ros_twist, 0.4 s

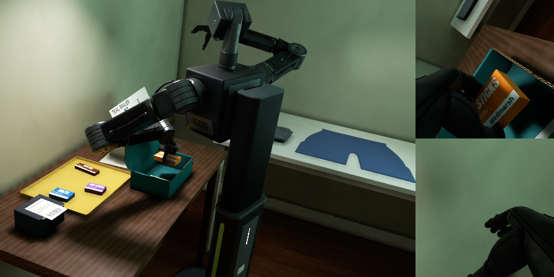R 489 -371 560, 64 0 -77, 77 0 64, 81, tips 13 -10 103, 18 89 104, 3 90 105, -11 90 102, -24 88 86. L 293 -11 111, 18 5 -98, -22 97 0, 50, tips 13 -10 105, 17 -72 105, 3 -72 105, -11 -72 102, -23 -69 91. Base. Camera -734 1162 913, 53 -75 -40, -77 -62 13

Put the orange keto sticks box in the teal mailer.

right_twist: {linear: {x: 0.000, y: -0.001, z: 0.000}, angular: {x: 0.00, y: 0.00, z: 0.00}}
right_gripper: {position: 0.081}
right_thumb: {thumb_x: 0.000, thumb_y: 0.000, thumb_z: 0.000}
right_index: {index_x: 0.000, index_y: 0.000, index_z: 0.000}
right_middle: {middle_x: 0.000, middle_y: 0.000, middle_z: 0.000}
right_ring: {ring_x: 0.000, ring_y: 0.000, ring_z: 0.000}
right_little: {little_x: 0.000, little_y: 0.000, little_z: 0.000}
left_twist: {linear: {x: 0.020, y: -0.047, z: -0.049}, angular: {x: 0.03, y: -0.03, z: 0.14}}
left_gripper: {position: 0.035}
left_thumb: {thumb_x: 0.000, thumb_y: 0.000, thumb_z: 0.000}
left_index: {index_x: 0.000, index_y: 0.000, index_z: 0.000}
left_middle: {middle_x: 0.000, middle_y: 0.000, middle_z: 0.000}
left_ring: {ring_x: 0.000, ring_y: 0.000, ring_z: 0.000}
left_little: {little_x: 0.000, little_y: 0.000, little_z: 0.000}
cmd_vel: {linear: {x: 0.000, y: 0.000}, angular: {z: 0.000}}
